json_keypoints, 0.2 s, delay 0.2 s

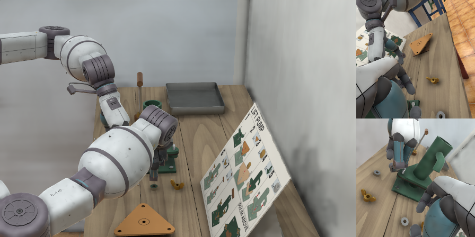R 747 -78 65, 1 4 -100, 19 98 4, 16, tips 24 32 133, 26 83 135, 9 54 91. L 637 58 77, 9 0 -100, -46 89 -4, 16, tips 24 -32 133, 26 -83 135, 9 -54 90. Base. Camera 671 -1567 944, 8 90 -43, 100 -9 1
{"right": {"points": [745.6, -83.1, 184.9, 743.6, -95.8, 64.2, 750.4, -60.7, 65.7], "thumb": [24.2, 32.4, 133.1], "index": [25.6, 83.2, 135.0], "middle": [8.8, 54.1, 90.6]}, "left": {"points": [626.3, 57.4, 196.7, 628.7, 73.5, 76.4, 645.3, 41.7, 77.9], "thumb": [24.0, -32.0, 133.2], "index": [25.7, -82.7, 135.0], "middle": [8.7, -54.0, 90.4]}, "base": [0.0, 0.0, 0.000]}

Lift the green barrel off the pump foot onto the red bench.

{"right": {"points": [747.7, -93.3, 205.6, 745.0, -105.6, 85.0, 754.1, -71.6, 86.4], "thumb": [24.2, 33.0, 133.1], "index": [25.6, 82.9, 135.0], "middle": [8.8, 54.0, 92.0]}, "left": {"points": [662.3, 46.2, 263.0, 657.2, 60.3, 142.7, 682.3, 35.3, 143.9], "thumb": [24.6, -32.6, 133.2], "index": [25.8, -83.2, 135.0], "middle": [8.7, -53.9, 91.9]}, "base": [0.1, 0.1, 0.000]}
